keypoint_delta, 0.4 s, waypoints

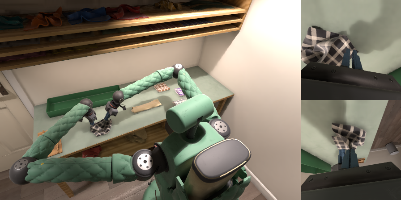R -292 947 811, -49 83 -25, 47 1 -88, 2. L -413 1021 815, 0 100 0, -78 0 62, 8. Base. Camera 1045, 3 68 74, 100 -4 0

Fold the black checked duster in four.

R500500500503500496498500503 L496497508487499499514499502 B500500500
